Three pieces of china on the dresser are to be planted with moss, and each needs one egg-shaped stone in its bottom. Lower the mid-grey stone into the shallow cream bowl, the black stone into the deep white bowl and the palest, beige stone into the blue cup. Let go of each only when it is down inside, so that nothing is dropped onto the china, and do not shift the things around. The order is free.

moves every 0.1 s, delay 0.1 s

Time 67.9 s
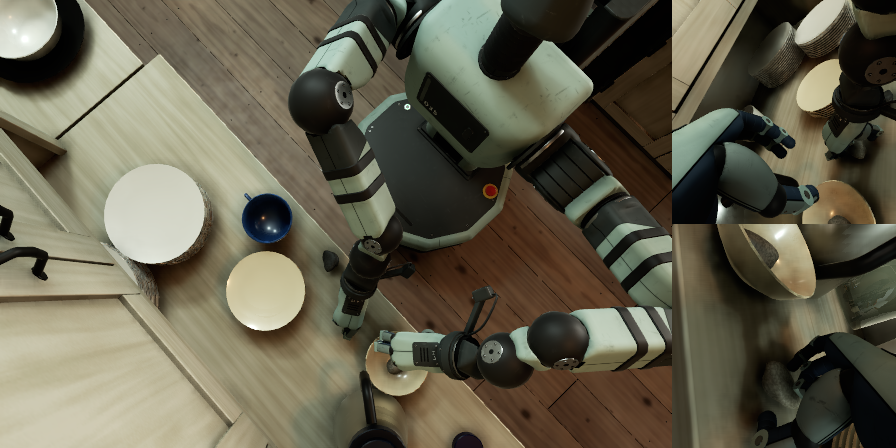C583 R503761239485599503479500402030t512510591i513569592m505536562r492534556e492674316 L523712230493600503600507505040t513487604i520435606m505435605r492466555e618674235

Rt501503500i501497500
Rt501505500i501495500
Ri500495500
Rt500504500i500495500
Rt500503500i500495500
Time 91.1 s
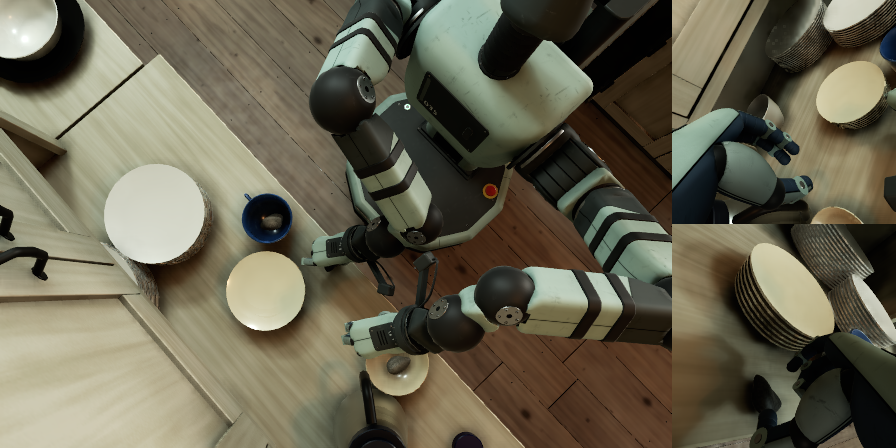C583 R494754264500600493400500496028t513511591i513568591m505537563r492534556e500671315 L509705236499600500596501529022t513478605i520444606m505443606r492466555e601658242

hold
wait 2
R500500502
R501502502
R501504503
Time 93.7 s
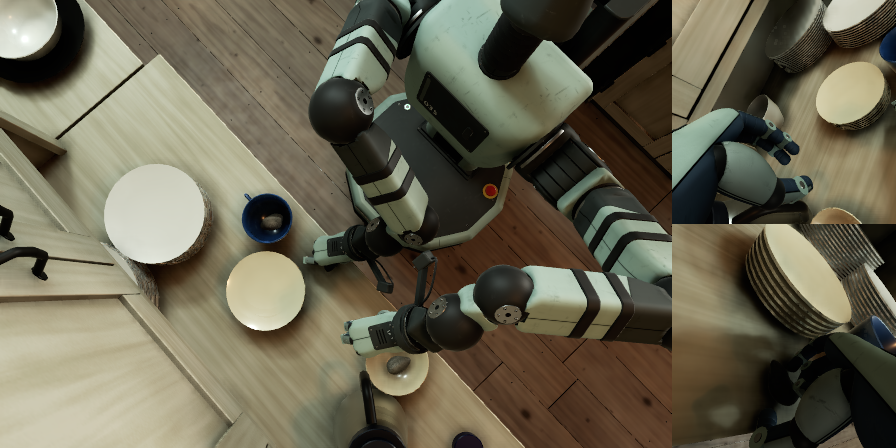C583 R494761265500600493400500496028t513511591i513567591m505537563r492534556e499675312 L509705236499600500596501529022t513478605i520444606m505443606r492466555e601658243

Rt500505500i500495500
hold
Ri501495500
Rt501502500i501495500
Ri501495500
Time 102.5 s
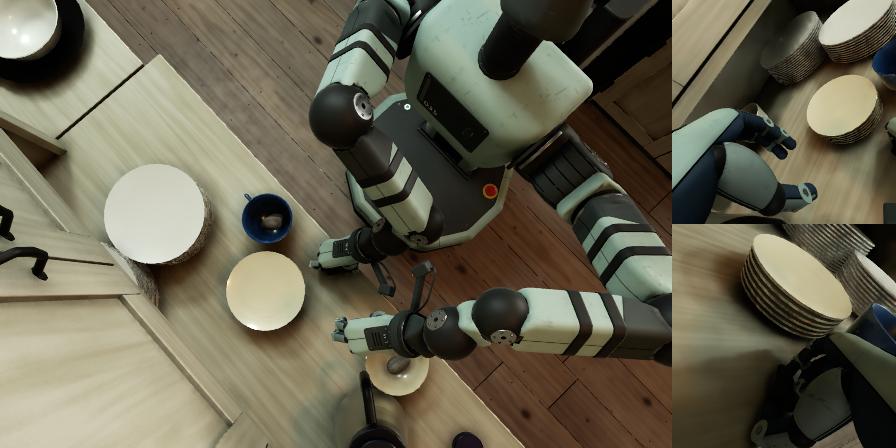C583 R496761260498597476400500507019t514517591i514560592m505536563r492534556e499677311 L506713237491599510596506526036t512485605i520436606m505436606r492466555e603665237

Rt499500499i500499499m500500499r500500499
R500500501t500502499i500497499m500500497r500500498
R500501501r500500497
Rt501503499i501495499m500500497
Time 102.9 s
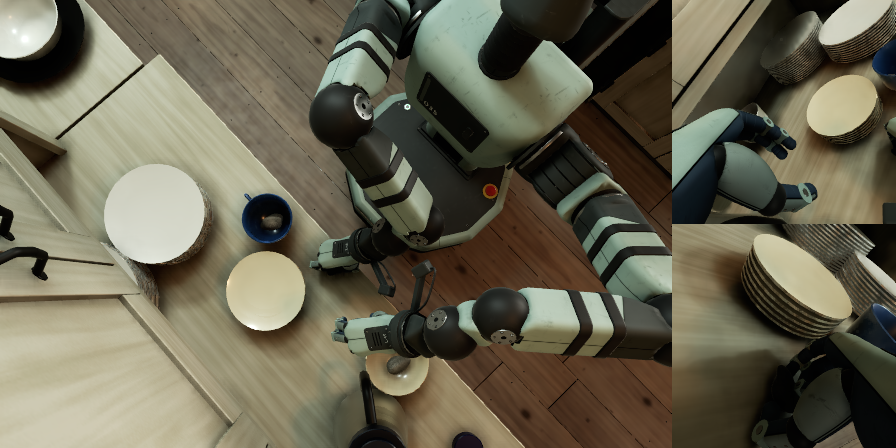C583 R496762260498597476400500507017t514518590i514558591m505537560r492534554e499677311 L506713237491599510596506526036t512485605i520436606m505436606r492466555e603665237

R500501502t501503499m500500497r500500498
Rr500500498
R500501501t499503500i500496500m500500497r500500498
R500501501t499503500r500500498
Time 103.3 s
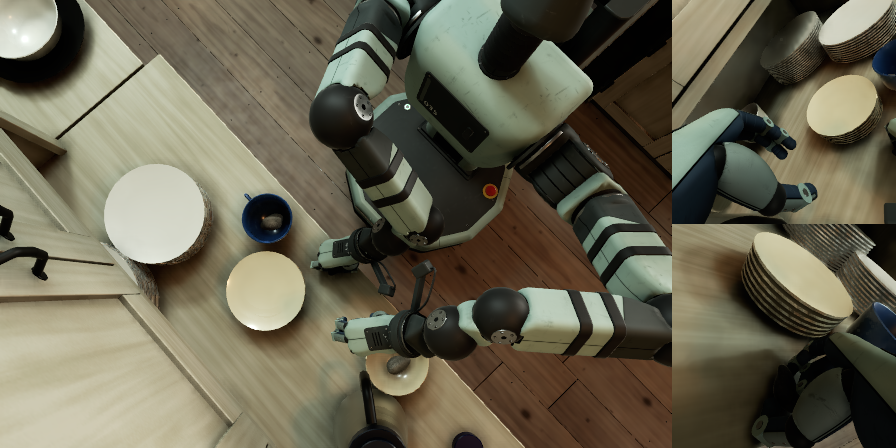C583 R496762260498597476400500507014t515520590i515556591m505537557r492534551e499677311 L506713237491599510596506526036t512485605i520436606m505436606r492466555e603665237

Rm500500498r500501498
Rt500503499i501496499m500501498
Rt500504499r500501499
Ri501496499r500501499
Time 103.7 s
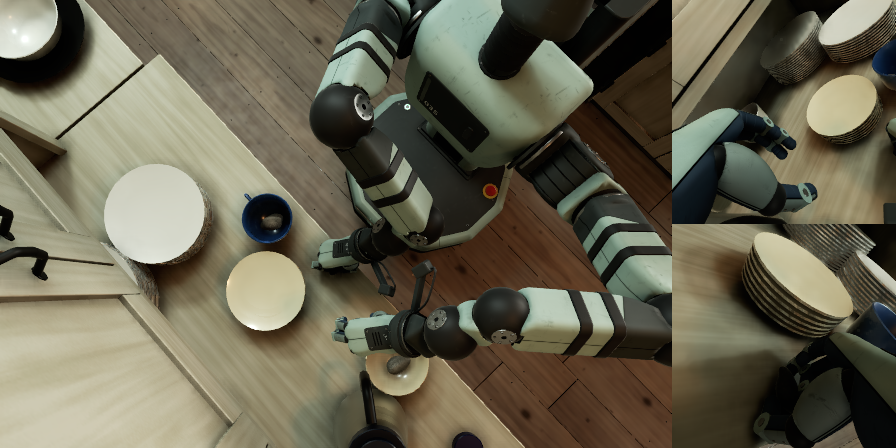C583 R496762260499597476400500507011t515522590i515553591m505538554r492535549e499677311 L506713237491599510596506526036t512485605i520436606m505436606r492466555e603665237

hold
R500499501
hold
R500497501t499503500m500499501
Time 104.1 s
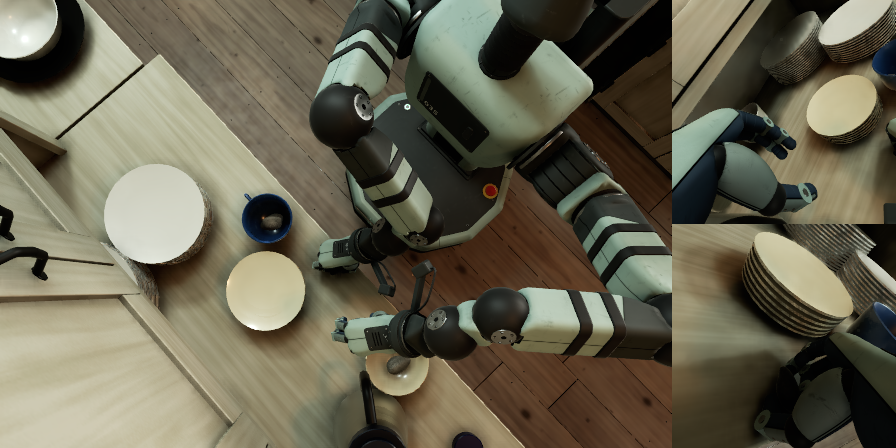C583 R496762260499597476400500506009t515523590i515552591m505538553r492536548e499677311 L506713237491599510596506526036t512485605i520436606m505436606r492466555e603665237

R500495501i500497500
R499493501
R499492501t500504498m500500501
R499492501i500497499
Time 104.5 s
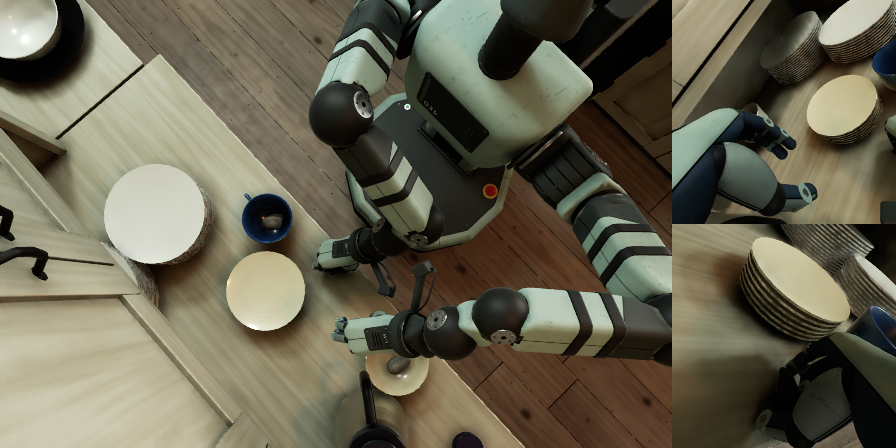C583 R496759260498597476400500507008t515524591i515551592m505537554r492536548e499676312 L506713237491599510596506526036t512485605i520436606m505436606r492466555e603665237

R500494501t500504498r500500501
hold
R500499501
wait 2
R500498500
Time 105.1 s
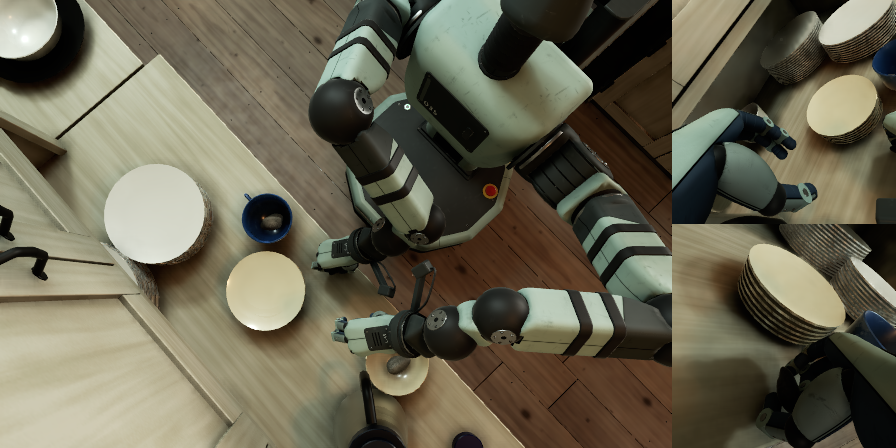C583 R496758260498597476400500507007t515524591i515551592m505538554r492536549e499675312 L506713237491599510596506526036t512485605i520436606m505436606r492466555e603665237

R500496500
R499495499
R499494499
R499496499
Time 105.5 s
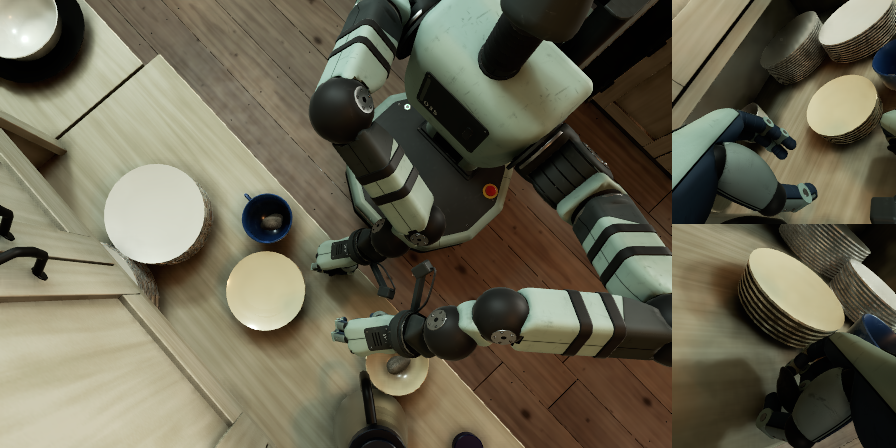C583 R495757259499597476400500507007t515524591i515551592m505538554r492536549e499675312 L506713237491599510596506526036t512485605i520436606m505436606r492466555e603665237

hold
hold
R501498502499500500500 Li500501500m500501500
R502491502496497500500e499490506 L499499502500502501500t500502500i500498500m500498500
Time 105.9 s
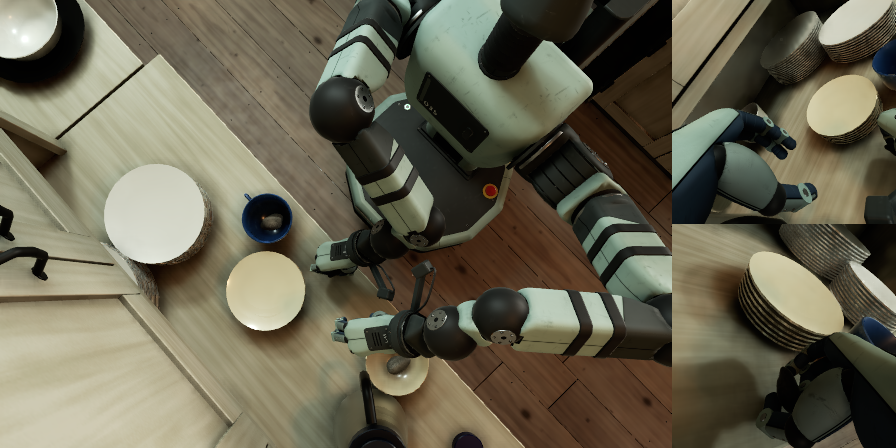C583 R495756258499597476400500507007t515524591i515551592m505538554r492536549e500674313 L506713237491599510596506526036t512485605i520436606m505436606r492466555e603665237

R503484501493494499500e499481512 L498498503499504502500
R504482500490491498500e496477517 L498498505499506503500
R504484500488489497500e492479519 L497498505499507504500
R502486499487489497500e485485519 L497498504499507504500
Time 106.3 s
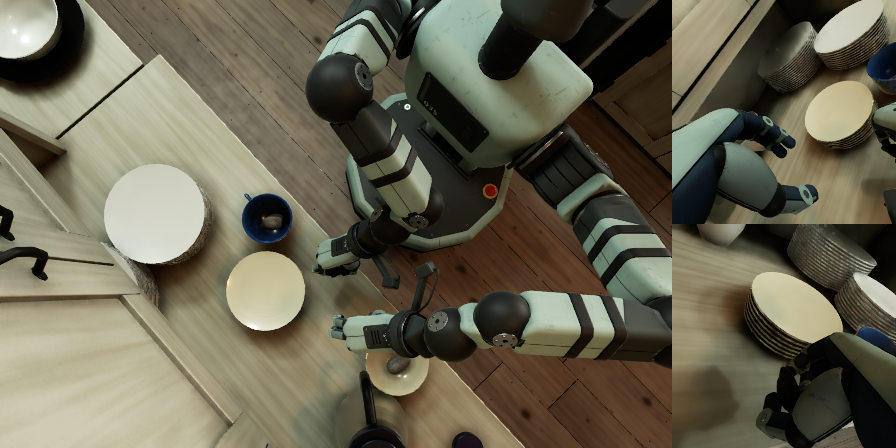C583 R497750257503593465400502496007t515524591i515551592m505538554r492536549e499667317 L505712238489599510598509519040t512486605i520435606m505434606r492466555e604666236

R500487498487488497500e479491519 L496498504499507504500
R500488497487488496500 L496498505499508504500
R499488497487488496500 L496498505498508504500
R499488497487488496500 L497497504498508504500
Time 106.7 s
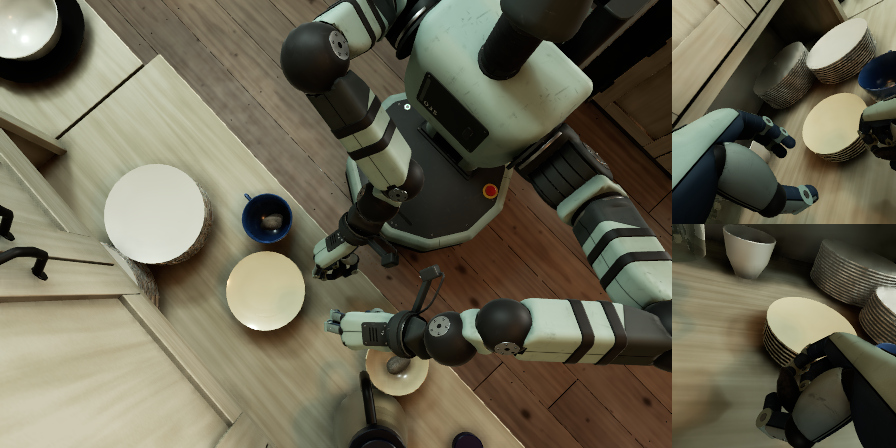C583 R497745255515585449403504478007t515524591i515551592m505538554r492536549e491662326 L503712240484598510599515507040t512486605i520434606m505434606r492466555e605668235

R499488497487488496500 L497498504499508504500
R498489496487488496500 L496498505499508504500
R498489496487488496500 L496498505499508504500
R498489497487488497500 L497498504499507504500
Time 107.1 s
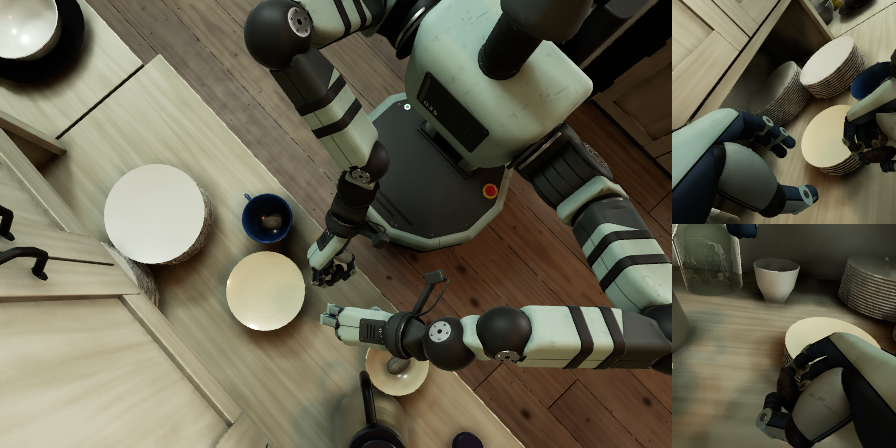C583 R497740252530573438409503459007t515524591i515551592m505538554r492536549e479663335 L501711241480597510598521495040t512486605i520434606m505434606r492466555e605670234

R498488496487488497500i500496498 L497498504499507504500
R498488496487488496500i501496498r500500499 L497498505499508504500
R498488496487488496500t499504498 L496498505499508504500
R498488496487488496500 L496499504499508504500
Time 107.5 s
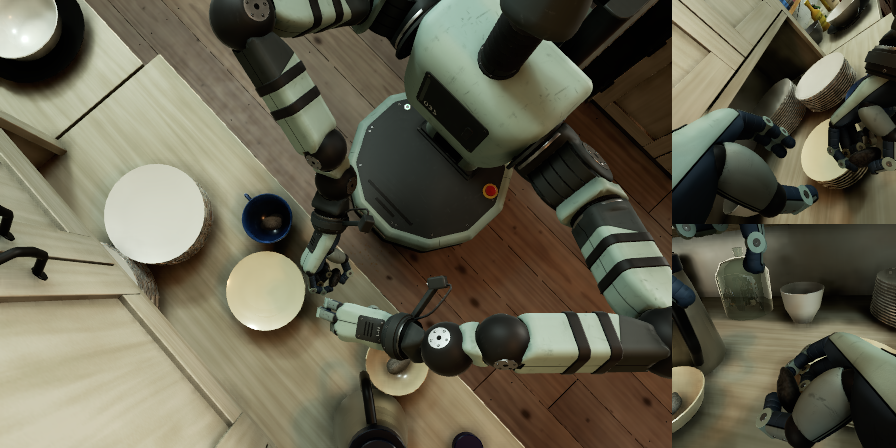C583 R497735250545559433418498443007t515525591i515550591m505538554r492536549e465671345 L500711242475596511595526484040t512486605i520434606m505434606r492466555e605672233

R497488495487488496500 L497499505498508504500
R497488495486488496500 L497500505498508503500
R497488495486488497500 L497501504499507503500
R498489495487488497500 L497502504499507503500
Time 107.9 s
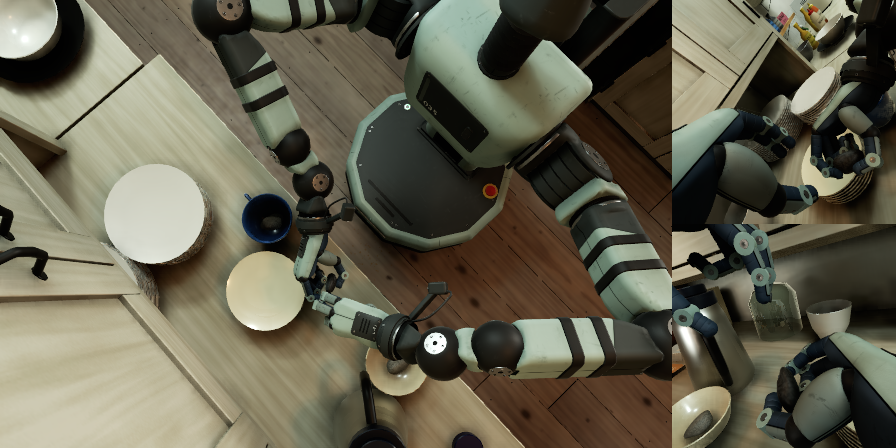C583 R496730247560543432429490431007t515525591i515550591m505538554r492536548e456682354 L498711244472595512591530472040t512486605i520434606m505434606r492466555e605674232

R499490495488490497500 L498503503499506503500
R499492496491492497500 L499503503499505502500
R499494498494494498500 L499502503499504502500
R500497500496497499500 L499501503499504502500
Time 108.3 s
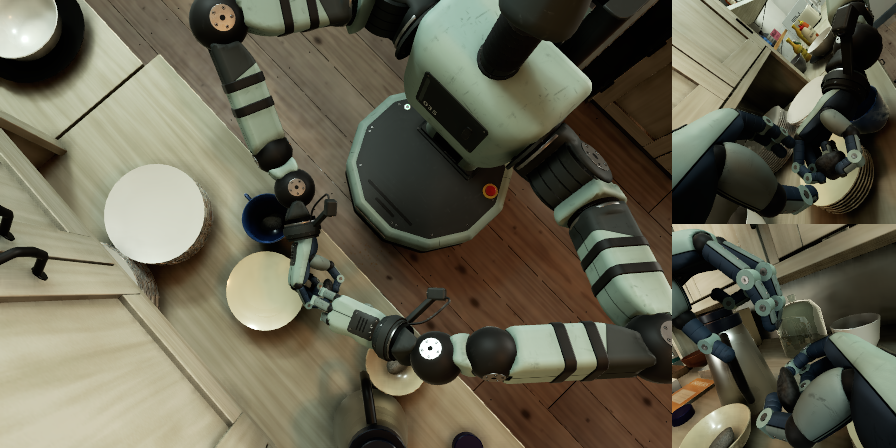C583 R495726245571530436438482423007t515525591i515550591m505538554r492536548e452691355 L497712245470594514587533464040t512486605i520434606m505434606r492466555e604675231

L500502503
L500501502500501500500
R501499501
hold
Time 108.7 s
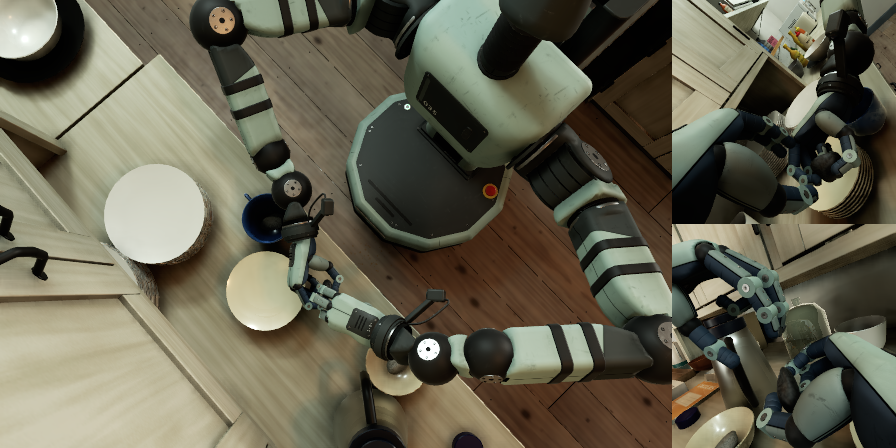C583 R495725245572529436439480423007t515525591i515550591m505538554r492536548e452693355 L496713245469594514586534461040t512486604i520434606m505434606r492466555e603676230

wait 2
L498505502504503501500t500498500i500503500m500503500
L494511503507505502500t500497500m500502500
L493514503507504502500t501492499i500504499m500504499r500500499
L494513504505503501500t500499500i500502500m500501500r500500501
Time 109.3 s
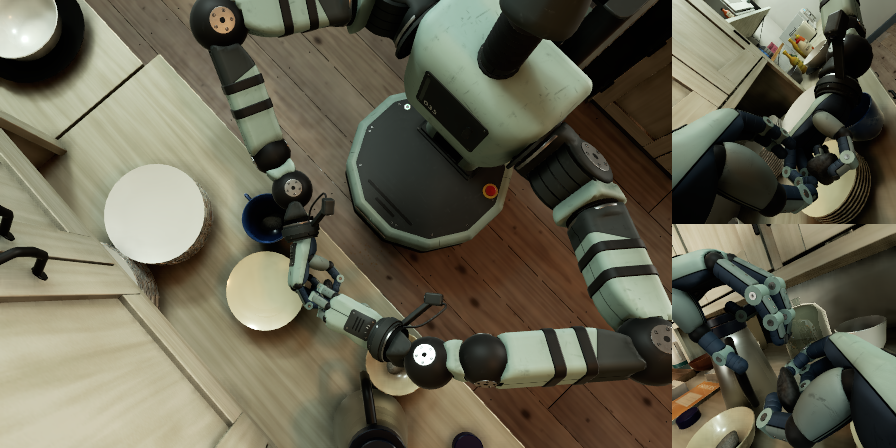C583 R496725245572529436439481423007t515525591i515550591m505538554r492536548e452693355 L494716246468592522583538460036t512484604i520437606m505436606r492466555e601679228

L496512505m500501500r500500501
L496512505t500502500
L497508504t500501500
R500499501
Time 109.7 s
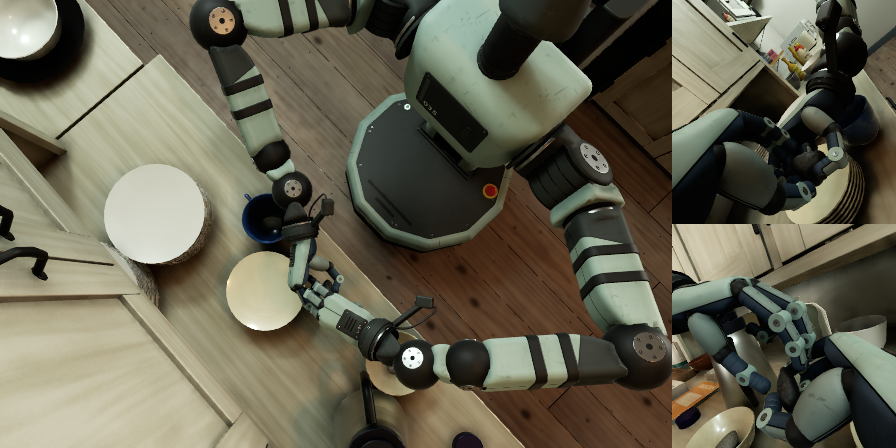C583 R496725245572529436439481423007t515525591i515550591m505538554r492536548e452693355 L492721248468591526582540459033t513483604i520438606m505438605r492466556e598681227

hold
Lt500499500i500503500m500502500
Lt500495500i500507500m500505500
Lm500505500
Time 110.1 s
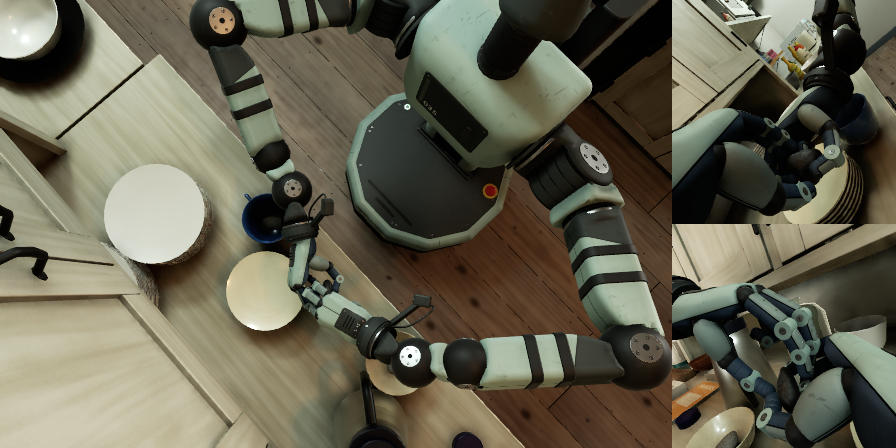C583 R495725245572528436439481423007t515525591i515550591m505538554r492536548e452693355 L492721248468591525582540459029t513482604i520442606m506440605r492466556e598681227

Lt500496500i500507499m500505500
Lt500496500i500507499m500505500
Lt500496500i500506500m500505500
Lt500496500i499500500m500505500
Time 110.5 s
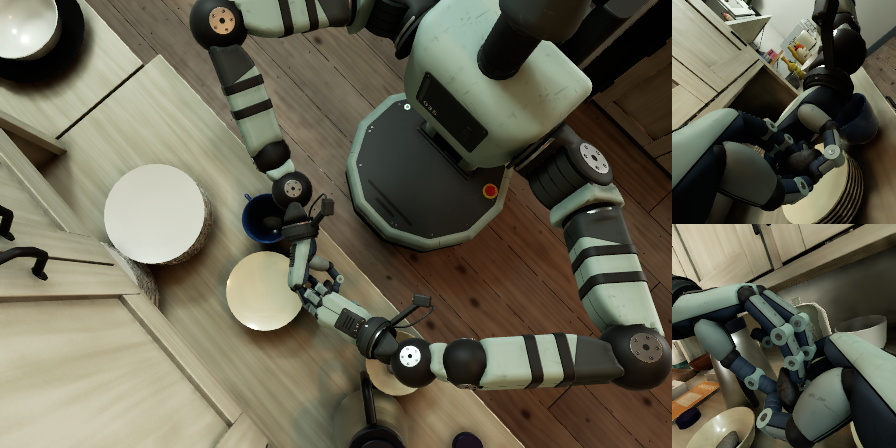C583 R496725245572528436439481423007t515525591i515550591m505538554r492536548e452693355 L492722248468591525582540460019t513478604i520448606m505445605r492466556e598681227

Lt500501500m500506500
Li500500499m500506500
Lm500506500
Rt501504498i500498499 Lm500506500
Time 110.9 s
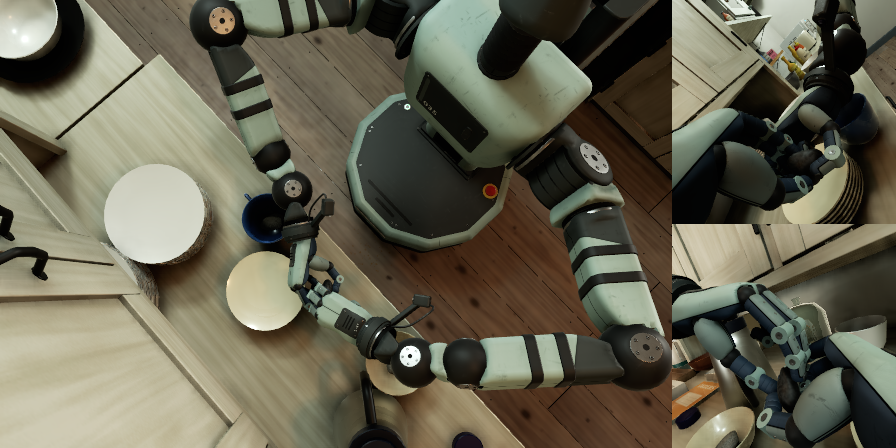C583 R496725245572529436439481423006t515525591i515550591m505538554r492536548e452693355 L492721248468591525582540460016t513478605i520447605m506452606r492466556e598681227

Lt500498500m500501499r500500499
Lt500493499i499503499m499502498
Lt501489497i499505498m499503497r500500497
Rt500504499i501496499 Lt501492498i499505499m500503498
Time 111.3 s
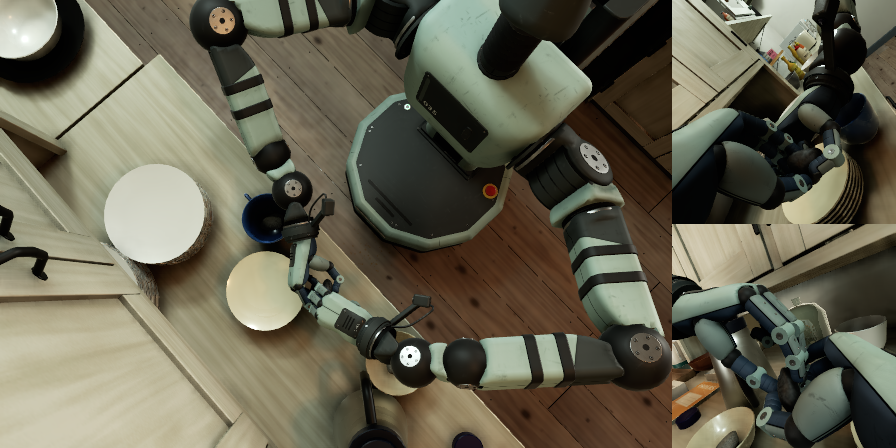C583 R496725245572528436439481423006t516525590i515550591m505538554r492536548e452693355 L492722248468591525582540460013t513476604i520447605m505455605r492466555e598681227

Lm500503499r500500498
Rt499504498 Lt500494499i499506499r500500498
Rt499505498i500497499 Lr500500498
Lr500500498
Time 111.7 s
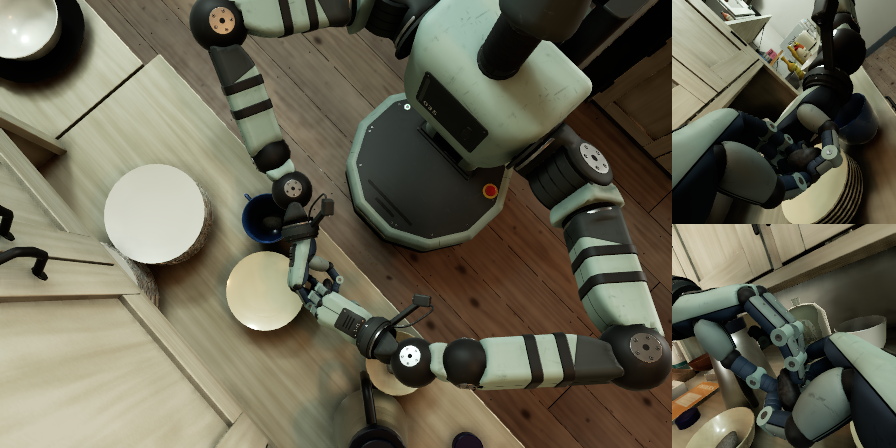C583 R495725245572529436439480423004t515526591i516548591m505538554r492536548e452693355 L492722248468591525582540460011t513475604i520447606m505456605r492466552e598681227

Ri500497499 L501499501
Rt500502499i500501500m500500502r500499501 Lr500500498
R500499502t499497500i499507500m500499504r500499504
Rt499493500i499511500m500499507r500498506
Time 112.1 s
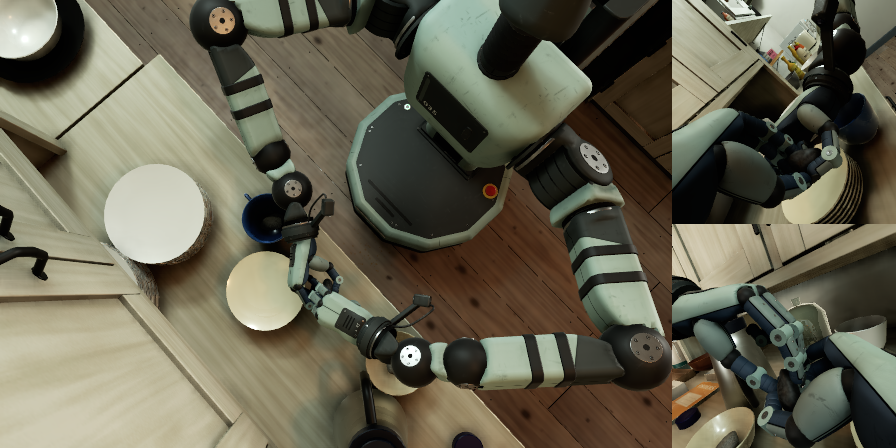C583 R496725245572529436439481423005t515526591i515549591m505538554r492535549e452693355 L492722248468591525582540460011t513475604i520448606m505456605r492466550e598681227

Rt499493500i499510500m500499505r500499505 Lt499494498r500499498
Rt499495500i499508500r500500503
Rt499498498i499503500m500500504
Ri500500501m500500504r500500501
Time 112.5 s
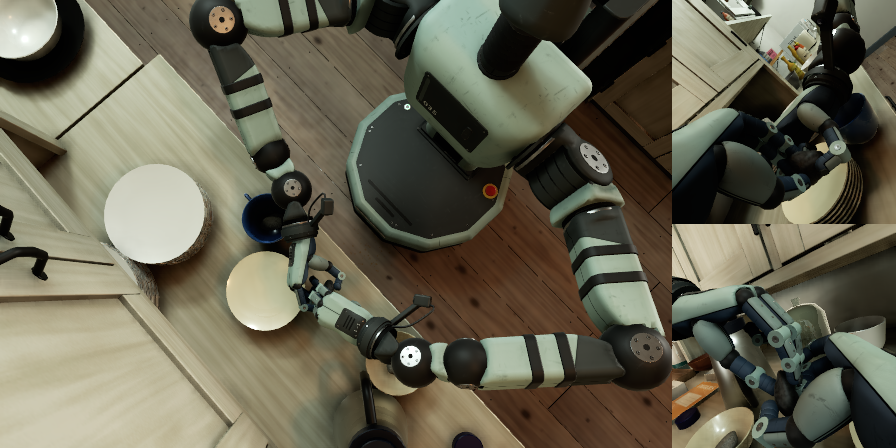C583 R495725245572529436439481423018t514518592i514561591m505536559r492534555e452692355 L492722248468591525582540460011t512475604i519449605m505456604r492465548e598681227

Ri500499500m500500505
R501500502i500499500m500501505 Lt501492498i500503499m500501500r500499500
Rt499501500
R501499502t499502500 Lt501490498
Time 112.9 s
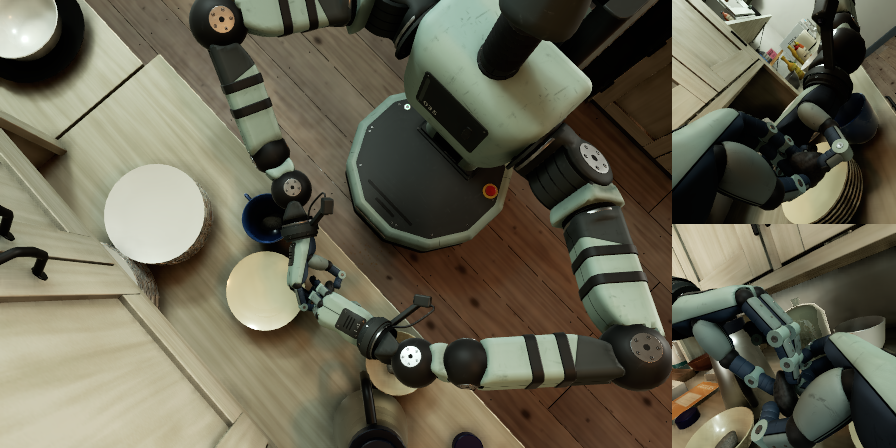C583 R495725245572529436439480423019t514517590i514560591m505537563r492534555e452692355 L492722248468591525582540460011t512476604i520449605m505456605r492464548e598681227

R501500502 Lt502489497i499504498m500502499r500499499
R500505502t500502499 Li499505498
R497511503t500502499m499500501
R493515504t500502499 Lt501492498m500501499
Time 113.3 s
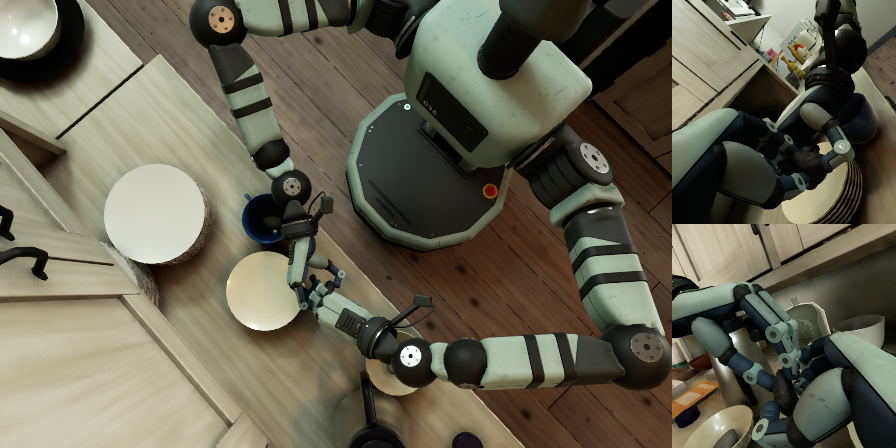C583 R495727246572528436439480423018t514518590i514560592m505537565r492534555e452693356 L492722248468591525582540460009t512474604i520448605m505457604r492463547e598681227

R490513506t500502499 Lt501497500i500503500m500501500
R485507511t500501500m500500499 Lt500500501m500501500r500501501
R481500516t500500501m500500498 Lt499505502i501497501m500499501r500503509
R486497512500500501500 Lt499501501i501501500m500500501
